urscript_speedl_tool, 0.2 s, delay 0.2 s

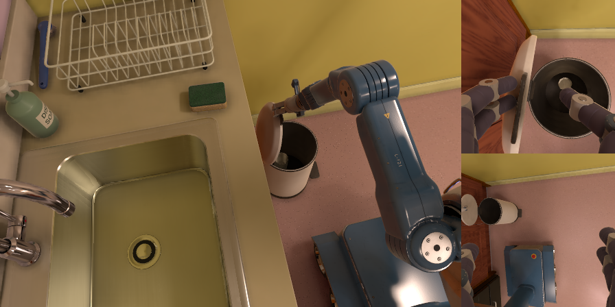R 835 534 704, -30 93 20, 94 26 19, 126, tips 0 -75 146, 12 74 147, -12 74 147. L 124 1045 703, -32 88 37, 94 25 21, 46, tips 0 32 145, 12 -31 146, -12 -31 146. Camera 1641, -6 89 45, 100 7 0

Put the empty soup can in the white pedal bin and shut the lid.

speedl(in_tool([0.000, 0.000, 0.000, 0.00, 0.00, 0.00]), a=5) # right
rq_move(0) # right
set_thumb([0.000, 0.000, 0.000]) # right
set_index([0.000, 0.000, 0.000]) # right
set_middle([0.000, 0.000, 0.000]) # right
speedl(in_tool([-0.004, 0.165, 0.061, 0.02, 0.02, 0.64]), a=5) # left
rq_move(162) # left
set_thumb([0.000, 0.000, 0.000]) # left
set_index([0.000, 0.000, 0.000]) # left
set_middle([0.000, 0.000, 0.000]) # left
